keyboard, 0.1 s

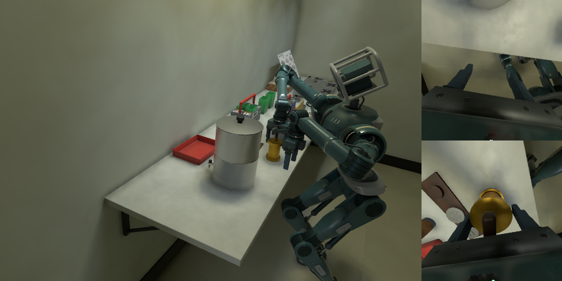R 385 679 1411, 0 100 0, 76 0 -65, 85. L 382 627 1118, 1 100 0, 56 0 83, 81. Base. Camera 1574, 3 44 90, 100 -6 0

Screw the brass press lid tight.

R> x18
